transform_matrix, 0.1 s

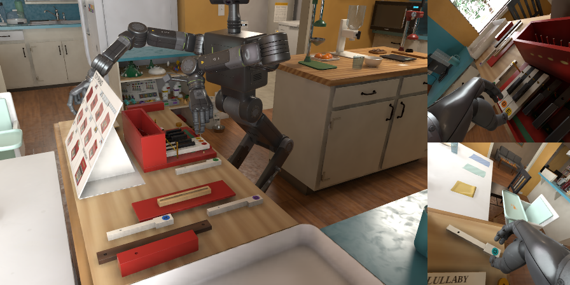R 688 -245 919, 10 14 -99, 82 -58 0, 33, tips 15 23 124, 23 71 126, 6 71 126, -10 40 66, -21 39 60. L 461 283 950, -1 3 -100, -44 -90 -2, 31, tips 15 -24 124, 23 -70 126, 6 -69 125, -10 -40 66, -21 -39 59. Base. Camera 1155 1173 1416, -59 -69 -42, -76 65 1
right matrix: 0.569 0.817 0.096 0.688 0.804 -0.577 0.141 -0.245 0.171 -0.003 -0.985 0.919; gripper: 0.033; thumb: 0.015 0.023 0.124; index: 0.023 0.071 0.126; middle: 0.006 0.071 0.126; ring: -0.010 0.040 0.066; little: -0.021 0.039 0.060
left matrix: 0.899 -0.437 -0.012 0.461 -0.437 -0.899 0.029 0.283 -0.024 -0.020 -1.000 0.950; gripper: 0.031; thumb: 0.015 -0.024 0.124; index: 0.023 -0.070 0.126; middle: 0.006 -0.069 0.125; ring: -0.010 -0.040 0.066; little: -0.021 -0.039 0.059
base: 0.000 0.000 0.000

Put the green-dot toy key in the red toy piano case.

right matrix: 0.569 0.817 0.096 0.688 0.805 -0.577 0.141 -0.245 0.170 -0.003 -0.985 0.919
left matrix: 0.761 -0.649 -0.006 0.463 -0.648 -0.761 0.031 0.296 -0.024 -0.020 -1.000 0.949; index: 0.023 -0.070 0.125; ring: -0.010 -0.041 0.066
